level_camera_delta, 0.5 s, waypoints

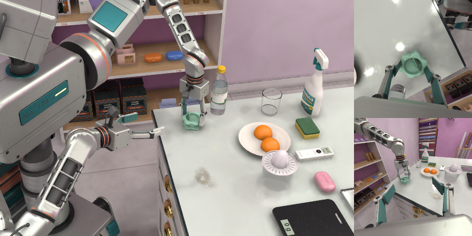R -72 982 1176, 69 27 68, 72 -12 -68, 115. L 90 1179 1456, 1 100 0, -81 0 59, 74. Camera 1216, 1 63 78, 100 -2 0

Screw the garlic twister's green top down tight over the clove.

R501500500 L501506502500501500530
